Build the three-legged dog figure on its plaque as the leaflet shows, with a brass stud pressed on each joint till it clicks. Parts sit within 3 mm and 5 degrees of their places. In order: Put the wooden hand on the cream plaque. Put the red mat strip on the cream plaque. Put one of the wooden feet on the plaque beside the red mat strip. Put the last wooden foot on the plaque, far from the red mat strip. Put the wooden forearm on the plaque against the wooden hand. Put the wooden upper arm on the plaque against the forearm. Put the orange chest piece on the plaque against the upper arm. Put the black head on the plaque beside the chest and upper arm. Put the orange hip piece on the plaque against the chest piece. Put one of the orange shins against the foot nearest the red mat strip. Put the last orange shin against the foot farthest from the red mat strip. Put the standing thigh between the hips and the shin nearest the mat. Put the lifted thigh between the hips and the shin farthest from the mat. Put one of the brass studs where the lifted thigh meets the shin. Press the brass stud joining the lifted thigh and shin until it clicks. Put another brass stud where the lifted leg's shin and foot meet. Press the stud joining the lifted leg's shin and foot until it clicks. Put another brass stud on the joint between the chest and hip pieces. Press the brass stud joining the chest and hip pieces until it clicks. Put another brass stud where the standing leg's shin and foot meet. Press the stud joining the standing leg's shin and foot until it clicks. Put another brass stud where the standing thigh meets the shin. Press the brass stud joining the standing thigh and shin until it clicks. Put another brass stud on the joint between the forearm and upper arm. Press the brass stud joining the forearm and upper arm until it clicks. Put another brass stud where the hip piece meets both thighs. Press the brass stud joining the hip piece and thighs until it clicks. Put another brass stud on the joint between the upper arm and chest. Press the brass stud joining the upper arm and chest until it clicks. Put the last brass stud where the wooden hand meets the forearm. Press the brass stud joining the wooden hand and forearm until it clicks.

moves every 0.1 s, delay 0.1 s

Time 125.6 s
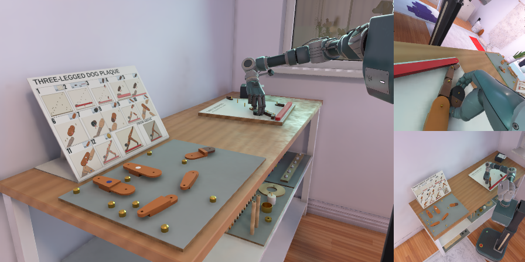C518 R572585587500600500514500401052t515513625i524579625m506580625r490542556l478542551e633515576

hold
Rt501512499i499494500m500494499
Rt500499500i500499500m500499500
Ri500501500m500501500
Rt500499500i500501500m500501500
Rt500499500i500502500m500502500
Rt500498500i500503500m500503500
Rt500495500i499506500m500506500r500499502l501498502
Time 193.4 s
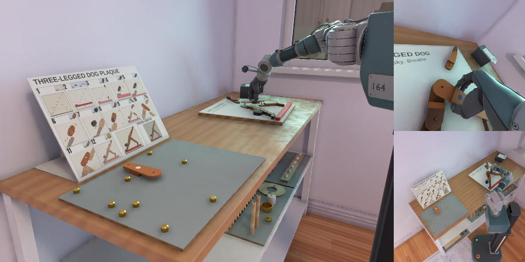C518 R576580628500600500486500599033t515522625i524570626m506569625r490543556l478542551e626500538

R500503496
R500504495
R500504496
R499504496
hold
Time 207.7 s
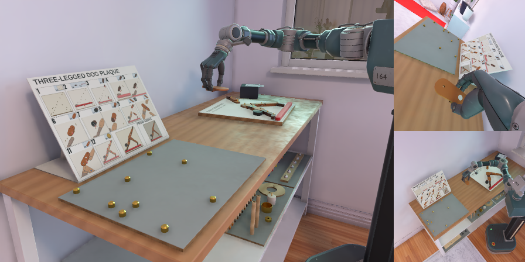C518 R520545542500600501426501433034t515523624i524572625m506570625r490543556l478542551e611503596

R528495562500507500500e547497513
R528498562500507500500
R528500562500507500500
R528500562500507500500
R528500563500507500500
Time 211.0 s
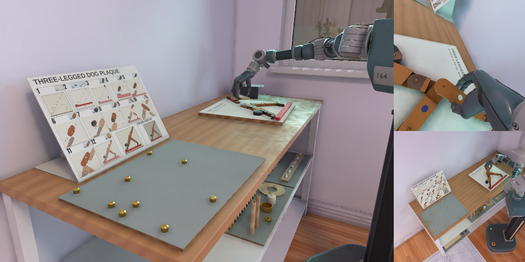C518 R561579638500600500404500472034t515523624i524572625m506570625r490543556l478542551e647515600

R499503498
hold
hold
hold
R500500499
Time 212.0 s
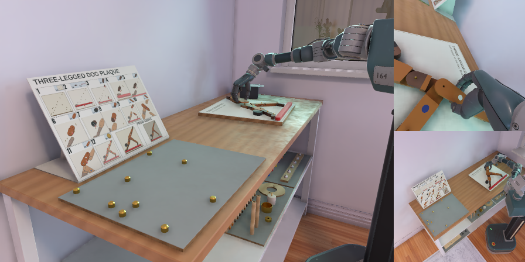C518 R560582638500600500404500472034t515523624i524571625m506570625r490543556l478542551e647516600

hold
R500500499
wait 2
R500501499
R500503499
R500505499
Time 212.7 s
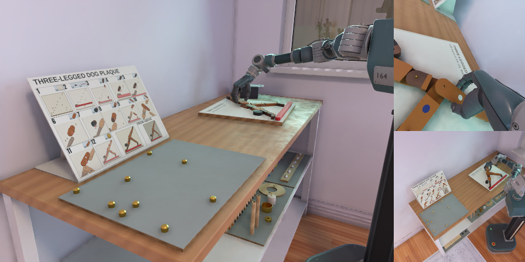C518 R560584638500600500404500472034t515523624i523571625m506570625r490543556l478542551e647517600

R500505499
hold
R500501498
hold
hold
Rt501517496i499491498m500491497
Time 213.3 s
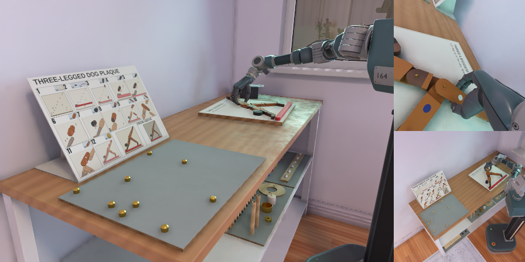C518 R560585637500600500404500472036t515521624i523572625m506571625r490543556l478542551e646518600

Rt500506499i500497499m500497499
Rt500499500i500501500m500501500
Rt500499500i500501500m500501500
Rt500499500i500502500m500502500
R500500499t500498500i500502500m500502500
Rt500495500i500505500m500506500r500499501l500499501
Rr500499502l501497503
Ri500502500r500498506l500499504
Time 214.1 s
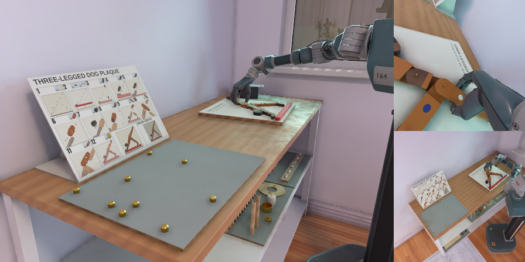C518 R560585638500600500404500472046t515516624i523577625m506577625r490542557l478541552e646518600

Rt500499500r500499504l501498504
Rr500497504l501499505
R500498498r500498504
R500495498i501500500
R501487499l500500502
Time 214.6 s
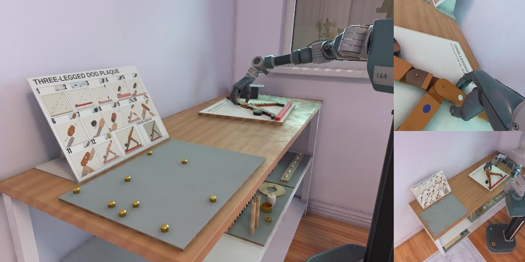C518 R560585637500600500404500472048t515515624i523577625m506578625r490539564l479539558e646517600

R501479499r500501501
R500474498r500501501
R500474498500499500500r500501501
R500483498
hold
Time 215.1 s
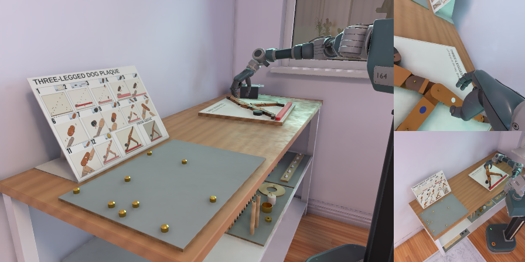C518 R560574637500600500404500471048t515515624i524577625m506578625r490540566l479539560e648513600

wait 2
Ri499502500m500499500
Rt500494501i498509502m499489495
Rt500484501i495516501m499474480
Rt501478500i495522499m500469460
Rt500480498i494519497m500481462
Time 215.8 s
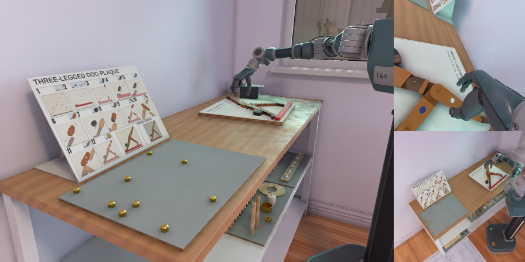C518 R560574637500600500404500471055t515504626i520591627m505557611r490540566l479539560e648513600

Rt500488497m501492475
Rm501499489
Rm500499494
Rt500499500m500500496
hold
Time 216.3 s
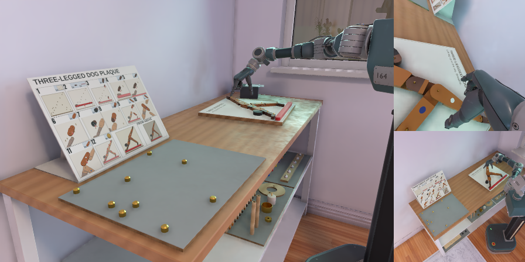C518 R560574637500600500404500471072t515488623i516605624m506544576r490540566l479539560e648513600

hold
hold
R498499487t500505501i499495501
R495499473t500511501i499489501
R491499456500499500500t500511501i500488501
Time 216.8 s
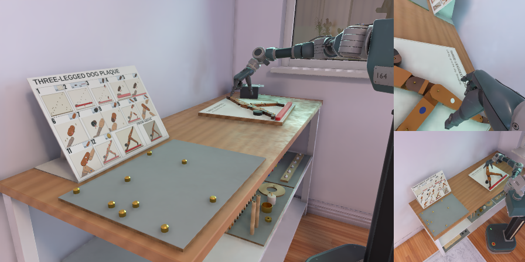C518 R560574635500600500404500471067t515491624i515601625m506543574r490540566l479539560e650513600

R488500445500498500500t500511500i500491499
R486501437500498500500t500510494i500490490
R486501433500498499500t500512486i500488483
R485501430500498500500t501511483i501490484
R485500430500498500500t501509488i502491492
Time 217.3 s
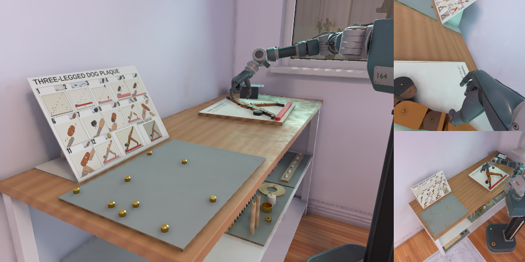C518 R554574606501600501405501468036t515511615i515580612m506543574r490540566l479539560e653506600

R485500430500498500500t501511494i501490498e483489502
R485500431500498500500t501510499i501489500e476492502
R485501430499497500500t501510500i501495500e471494502
R485500431t499500500i500499499e468495502
R486501431500498500500t500500499i501496498m500500498r500500499l500500499e464502501
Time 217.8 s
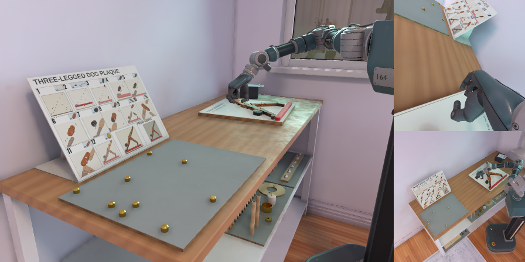C518 R546575571501600500407501464015t517526607i517567608m506543574r490540566l479539560e641501601

R486501430500498500500t500497500i500498500m500500501r500500501l501500500
R486501430500498500500t501503500m500500501r500500501
R486500431500498500500t500502499i500499500m500500501
R486500431t501507498i501494498m500500497r500500497l500500498
R486500431499498500500t500500499i500499500m500501500r499500500l499500500
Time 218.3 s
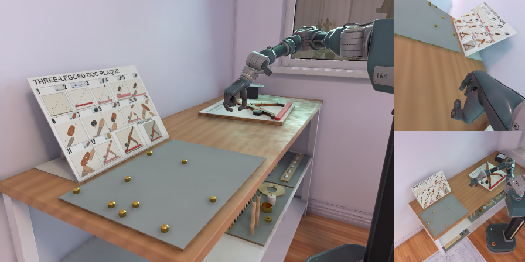C518 R538575536501600501408501460013t517527606i518565607m506543574r490540566l479539560e616505598

R486500430t500503499i500498499m500500499r500500499l500500499
R486500431500498500500t500499501i499504501m500500502r500500501l500500501
R486500431500498501500r500500501
R487500431500498501500
R488500431500498500500e447507455
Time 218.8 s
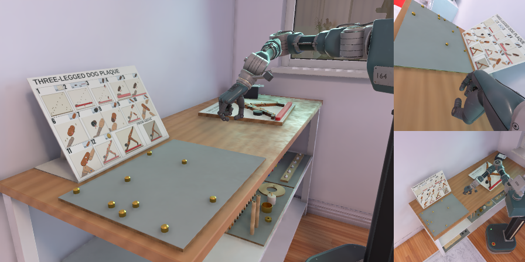C518 R531576501501600501410501457012t517528606i517566607m506543574r490540566l479539559e585510582

R487499431500498500500e451504451
R486498431500498500500e456503448
R487499431499498500500e461504443
R487500432499498501500
R488500432500498501500
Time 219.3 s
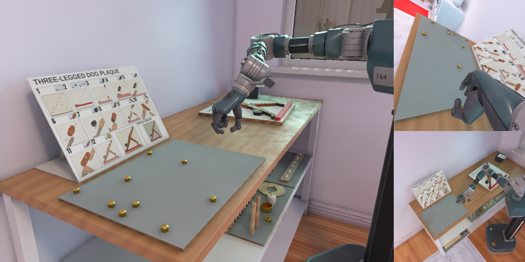C518 R523576466502600501411502454012t517528606i517566608m506543574r490540566l479539560e563512553

R488500432500498500500
R488499431500497500500e482503436
R487500432e487501434
R487500432499498501500
R487502432499498501500
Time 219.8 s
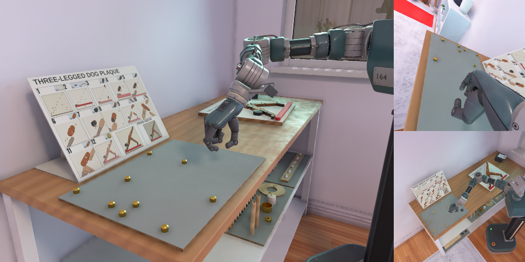C518 R516577431502600501413502451012t517528606i517566608m506543574r490540566l479539560e555514520

R488505434499498500500
R489510441500498500500
R491517451500498501500
R494521469e513512460
R497521486e509510479
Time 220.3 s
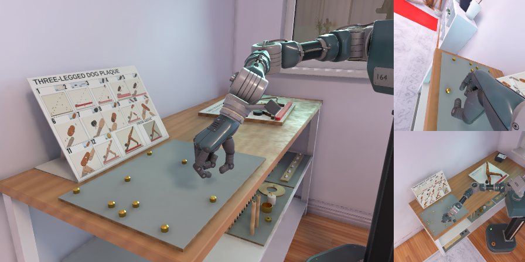C518 R510582401502600501415503447012t517528606i517566608m506543574r490540566l479539560e559519490

R498513497
R500506500
hold
hold
hold
hold
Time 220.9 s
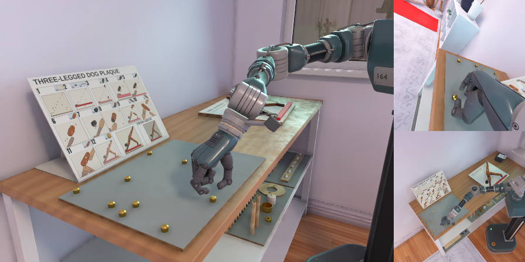C518 R509587399501600501415501447012t517528606i517566608m506543574r490540566l479539560e560521488

R502500501
hold
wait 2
R501506501500499500500
R501513501
R501516501
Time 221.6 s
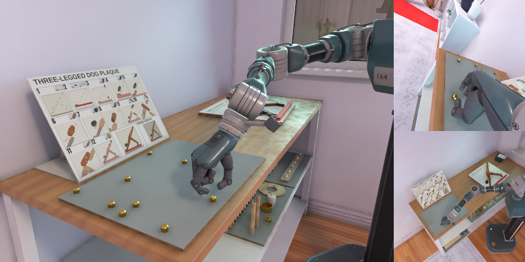C518 R509588400501600501415501447012t517528606i517566608m506543574r490540566l479539560e561522488

R502514500
R502508500
hold
hold
Rt500502500i500497500
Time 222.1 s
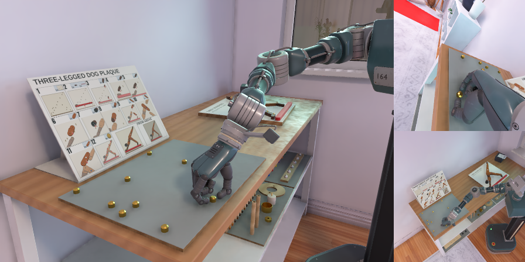C518 R509593400501600501415501447012t517528606i517566608m506543574r490540566l479539560e561525488

Rt500505500i500495500
hold
Ri501495500
Ri501495500
Rt500501500i500497500
Rt500499499i500499499m500500499r500500499
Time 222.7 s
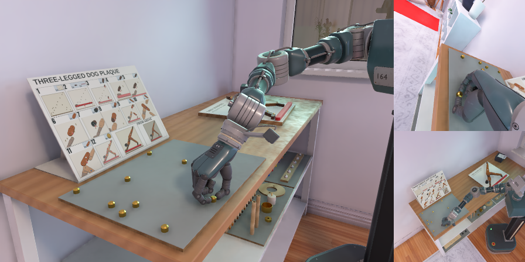C518 R509593400501600501415501447004t517533606i518560608m506543574r490540566l479539560e561525488

Rt500502498i500498498m500500497r500500497l501500498
Rt501502498
Rt501504499i501496499m500500497r500500497l501500497
R501499499m500500497r500500497
R501496499m500500497r500500497l501500497
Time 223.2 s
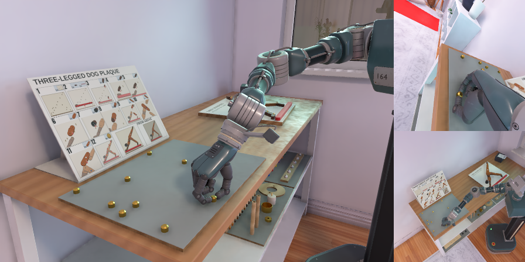C518 R509593400501600501415501447003t518533605i518559608m506543571r490540563l479539557e561525488

R501491500i500496498m500500497r500500497
R502482502m500500497l500501498
R503474505500501500500
R505468518500503500500m500501498r500501499l500501499
R507468535500504500500e486480539
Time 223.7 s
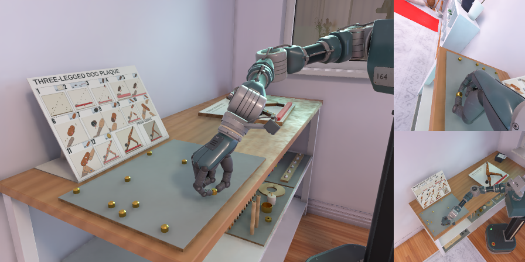C518 R509585401501600500415501447003t518533606i518559608m506543566r490540559l479540554e559520493

R510476551500505500500e487481556
R512486561500506500500m500500499r500501499l500501499
R513495565501506500500
R514498566501506500500
R514500565501506499500r499501499e506496560
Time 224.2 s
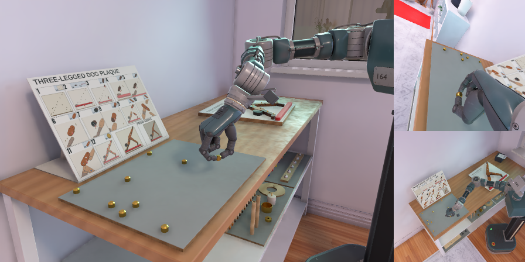C518 R514577429500600500410500456004t518533606i518559608m506544565r490541558l478541553e555514524

R514500566500506499500e511496561
R513500566500506500500e516496561
R514501567501506500500e520496559
R514501566501506500500
R514500565501506499500
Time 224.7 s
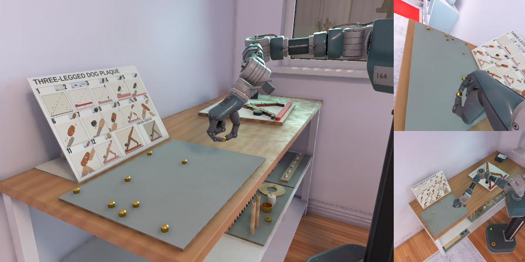C518 R521577463500600500406500466004t518533606i518559608m506544564r490542557l478541552e564512554

R513500566501505499500
R513500566501505500500
R513501566501506500500
R514500565500506500500
R514500565500506500500
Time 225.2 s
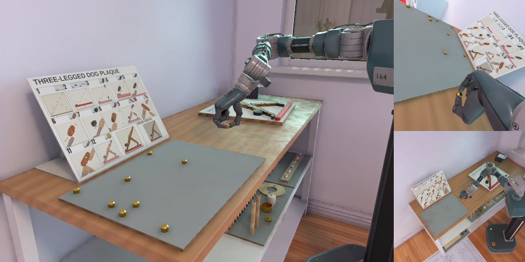C518 R528577496500600500403501475004t518533606i518559608m506544564r490542557l478541552e584510580

R514500565500506500500
R514500565501506499500
R513499565501506499500
R513500565500506500500e555491524
R514500565500506500500e556492519
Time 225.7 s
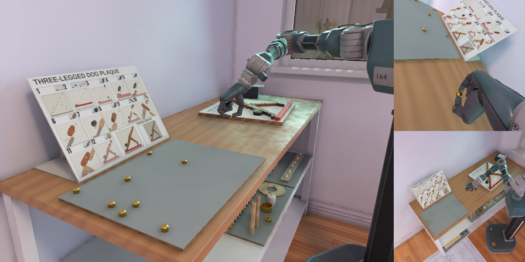C518 R534577530501600500401501486004t518533606i518559608m506544564r490542557l478541552e611505596

R514500565500506500500e554493514
R514499565501506500500
R513500565501506500500
R513499565500506500500
R513499565500506500500e536489501
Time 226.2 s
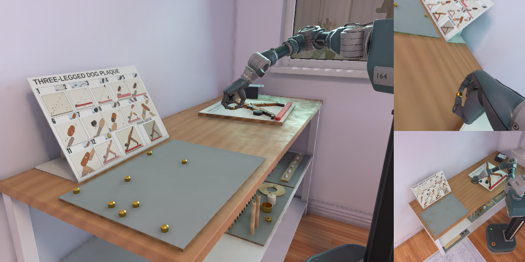C518 R541577563501600500400501496004t518533606i518559608m506544564r490542557l478541552e636501601

R514500565500506500500e529490499
R514500564500506500500e522491498
R513500564500506500500e517492498
R512499564501505500500e513499499
R513499565501506500500e512506500
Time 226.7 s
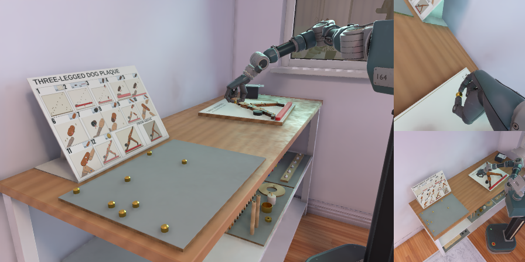C518 R547577597501600500400501507004t518533606i518559608m506544564r490542557l478541552e648497600

R513499564500506501500
R513500564500506501500
R513501564501505500500
R513501563501505500500
R511503556500505500500
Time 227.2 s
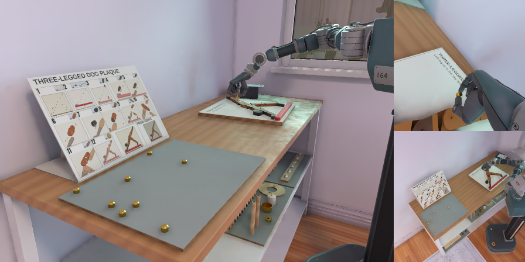C518 R554577630500600500401500517004t518533606i518559608m506544564r490542557l478541552e650504600

R509507547500505500500
R506511531
R504513517501502500500
R501509505
hold
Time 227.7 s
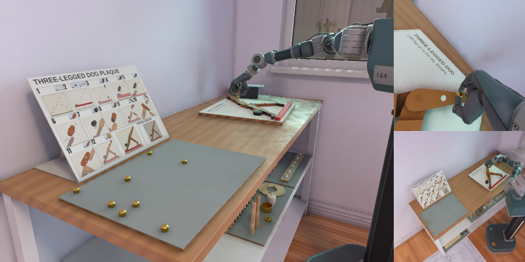C518 R557582649500600500403500523004t518533606i518559608m506544564r490542557l478541552e646511601

R500500499
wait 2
R500499498
hold
R500500498
R500504498
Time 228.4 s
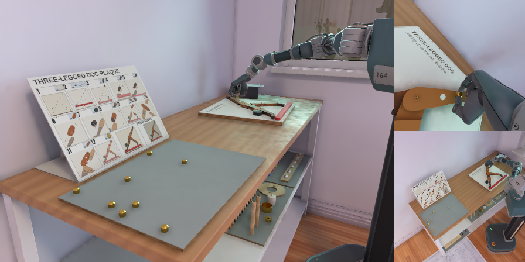C518 R557583649500600500403500523004t518533606i518559608m506544564r490542557l478541552e646511601

R500506498
R500507499
R500506499
hold
hold
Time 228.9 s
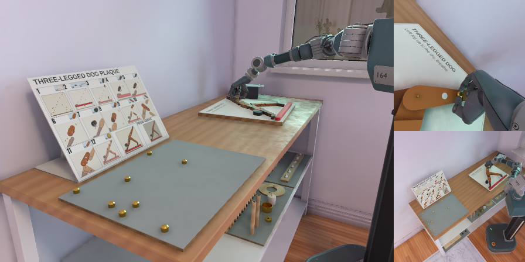C518 R557586649500600500403500523004t518533606i518559608m506544564r490542557l478541552e645512601

hold
hold
Rt499502499
R500500497
hold
hold
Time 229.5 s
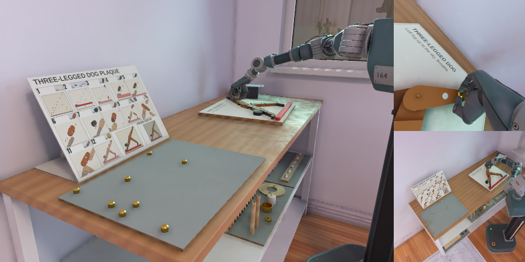C518 R557586649500600500403500523003t517534606i518559608m506544564r490542557l478541552e645512601

hold
Rt500501500i500498499
Rt501500500i500499500
Rt500499500i500501500
Rt500498500i500502500
Rt500497501i500502500
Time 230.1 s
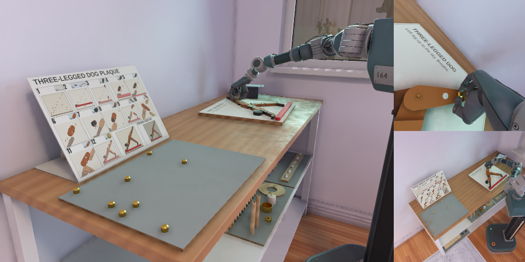C518 R557586649500600500403500523006t517532606i518560608m506544564r490542557l478541552e645512601

Rt500496501i500503500
Rt500496500i499505500m500500501r500500501l500500501
Rt500498500i499504500m500499505r500500503l500499504
R500499498m500499507r500499504l500499503
Rm500500506l500500503
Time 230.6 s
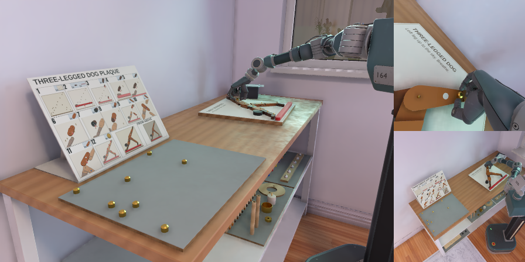C518 R557586649500600500403500523012t517528607i517566608m506543569r490541560l478540555e645512601

R500498498m500500504r500500502l500500502
R500495499m500500503r500500502
R501492499r500500502l501500501
R501489498500500499500r500500502l501500501
R506488497499500496500r500500502
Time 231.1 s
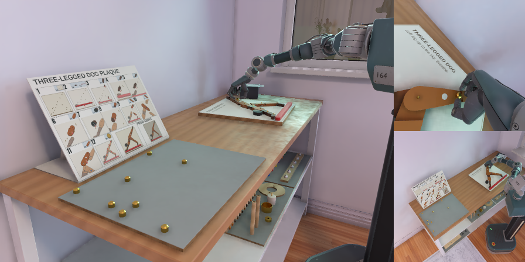C518 R557583649500600500403500523012t517528607i517566608m506543574r490541564l478540558e646511601

R515489495498500491500r500500502l500499501
R521492494497500488500
R520497495497500488500r500499501
R514501496498500491500l501500501
R507504497499500495500
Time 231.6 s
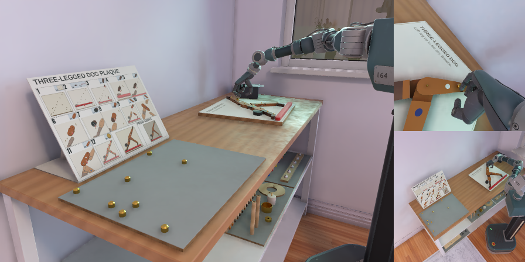C518 R566581647517598496404517523012t517528607i517566608m506543574r490540566l478539559e646505601

R502505498l501500501
R500506499
R500506498
R500508498
R500510498
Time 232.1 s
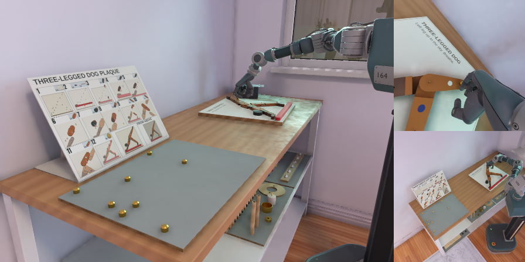C518 R567583647517598496404518523012t517528607i518565607m506543574r490540566l479539560e646505601

R500512498
R501512498
hold
Ri499503503
Ri499504504
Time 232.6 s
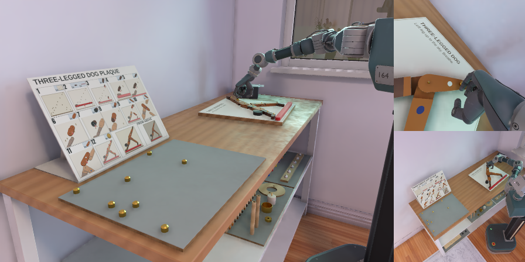C518 R566583647515599496404515523011t517528607i518563605m506543574r490540566l479539560e646507601

hold
Ri499505505
hold
R501504496i499506505
R501493494
R495486482i499506503
R487483463500501498500i499503501
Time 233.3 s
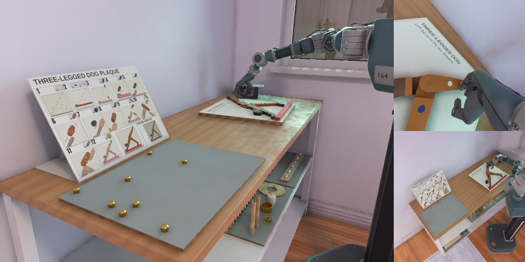C518 R566581645517598496404518523013t517528607i517569611m506543574r490540566l479539560e647504601

R481485445501502500500i500498498
R478491436501502501500i501496497
R475496434501502501500
R475499434501503501500e486488499
R475500434500503502500e482495500
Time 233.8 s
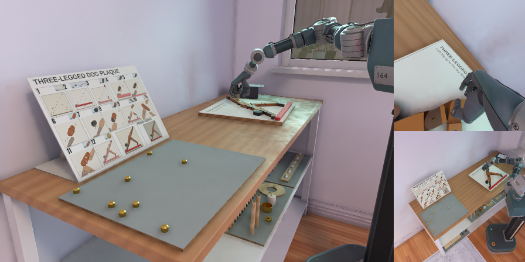C518 R554577615516599497405516527012t517528607i517566608m506543574r490540566l479539560e645493600

R475500434500503502500e479501501
R475499434500503502500e473504501
R475500433e469510501
R475500434500503501500e465514500
R475499434501503502500
